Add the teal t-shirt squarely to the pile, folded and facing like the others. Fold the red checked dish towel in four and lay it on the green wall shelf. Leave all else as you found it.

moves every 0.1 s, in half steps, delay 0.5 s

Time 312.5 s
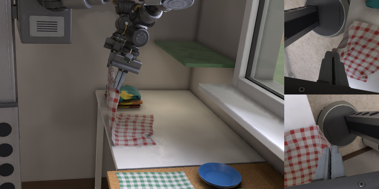C519 R479600557469595494407468480003e526504515 L465600634474593473595530510002e460510703

hold
hold
hold
hold
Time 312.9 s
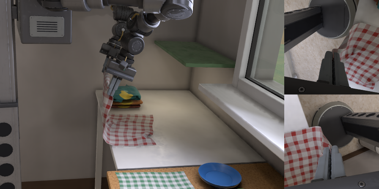C519 R475605556466594493408466480003e527508516 L461605633471592472594532509002e460513703

hold
hold
hold
hold
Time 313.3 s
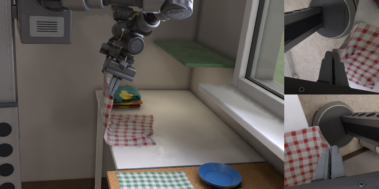C519 R475605556466594493408466480003e527508516 L461605633471592472594532509002e460513703

hold
hold
hold
hold
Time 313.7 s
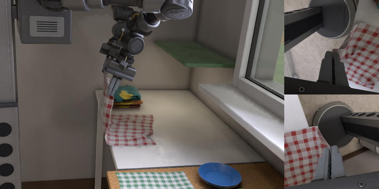C519 R475605556466594493408466480003e527508516 L461605633471592472594532509002e460513703

hold
hold
hold
hold
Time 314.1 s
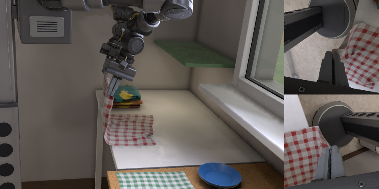C519 R475605556466594493408466480003e527508516 L461605633471592472594532509002e460513703

hold
hold
R512508502500498498500 L514508502500500498500
R524518503502494498500 L529518506501500496500
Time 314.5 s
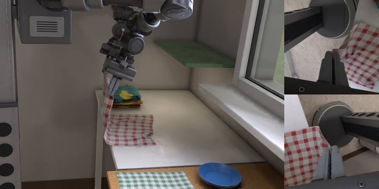C519 R475605556466594493408466480003e527508516 L461605633471592472594532509002e460513703

R532524502503492496500 L540524505503500494500
R536526503505492497500 L544526506503502494500
R538528503505490495500 L546526506501502494500
R538530503505490495500 L548528506501500494500
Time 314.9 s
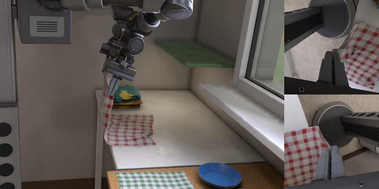C519 R476605556467594493408466479003e527508516 L462605633472592472594532509002e460513703

R538530503503490494500 L548530506503500492500
R540532505503488494500 L550532507503502492500
R540534503505488495500 L552534507501502492500
R542536504505488495500 L552534507501502492500
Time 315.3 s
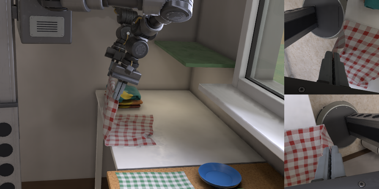C519 R483610557469595494409469473003e526511514 L471610634475593473595529508002e462516700

R542536504505488495500e497532492 L550536507503502490500
R540538505505488495500 L550538507503502490500
R538540503505488495500 L550538505503500492500
R538540503503488492500 L550538505503500492500e514514468
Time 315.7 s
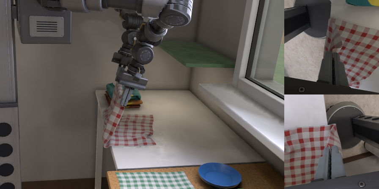C519 R491617558473596494410473465003e526515514 L480617635479594474597524508002e464519696

R536540503503488492500 L548540506503502490500e514518468
R534542503503488492500 L546542506501502490500
R532542502505488495500 L542542506501502492500
R532542502503488494500e495532503 L540542503503502492500
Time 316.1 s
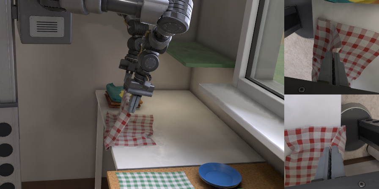C519 R498623558476597495412477458003e526519513 L489623636483596476598519507002e466522692

R530540502503490494500e493540495 L540540505503502492500
R528542500503490494500 L538540503503502492500
R526540500503490494500 L536538505503500492500
R524538501503490494500 L532536502503500492500
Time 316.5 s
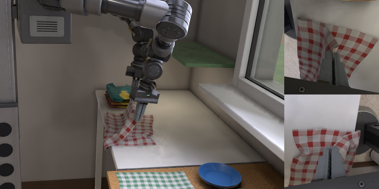C519 R506633559481598496416482450003e526525515 L500633637488597478599514506002e469528684

R520536501503490494500 L530536504501502492500
R518532500503492496500 L525532505501502494500
R510520499500494498500 L516520502
R504508499
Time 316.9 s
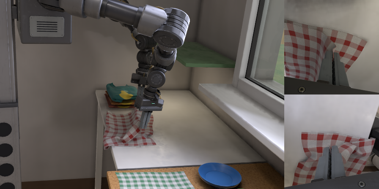C519 R511640559484599497418485444003e525531515 L507640638492598479599510505002e470532679

L500500502
hold
hold
hold
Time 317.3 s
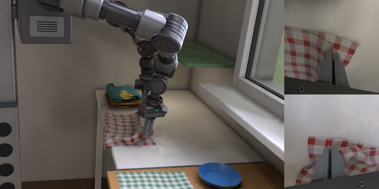C519 R515647560487599498422488439003e524536517 L513647638495598480600506504002e471539672

R506508499500498498500 L504506503500500498500
R514514498501496496500 L508512501503500496500
R519522496501492494500 L512518502503500494500
R519524496501492494500e493524495 L516520502503500492500
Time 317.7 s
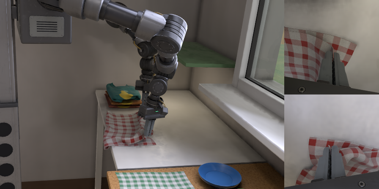C519 R515647560488599497422489438003e524536517 L513647638496598480600505504002e471539672

R521526497503492494500e491528493 L516522502501500492500
R521524495503492494500 L516522502501500492500
R521522495501492494500 L514520502503500494500
R517520496501492496500 L512518504503500494500
R510512497 L507510505
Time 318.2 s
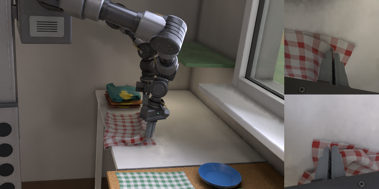C519 R518651560490600498424491436003e523539518 L515650638498598482600503504002e470542669

hold
hold
R499500496
hold
